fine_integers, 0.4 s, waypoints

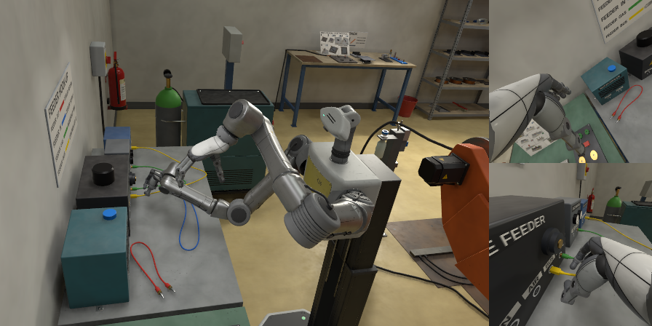R 745 -484 956, 54 0 -84, 5 -100 3, 14, tips 16 29 122, 18 72 124, 7 47 79, -11 43 71. L 579 143 1406, 0 0 -100, -100 0 0, 104, tips 9 10 133, 25 -112 135, 6 -113 135, -11 -113 131. Base. Camera 740 1125 2019, -25 -84 -48, -97 23 9
74477,-48429,95606,29978,947,8866,1388,1622,2941,12201,1754,7234,12376,713,4663,7948,-1103,4350,7111,57902,14341,140576,22202,-22197,-37,10370,876,997,13307,2488,-11246,13485,650,-11257,13531,-1132,-11315,13132,0,0,0

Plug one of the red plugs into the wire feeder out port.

70825,-40761,95910,30264,5686,9443,1432,1637,2937,12198,1743,7229,12376,713,4663,8049,-1102,4349,7121,57880,14249,140598,22203,-22201,-17,10370,876,997,13307,2488,-11246,13485,650,-11257,13531,-1132,-11315,13132,0,0,0
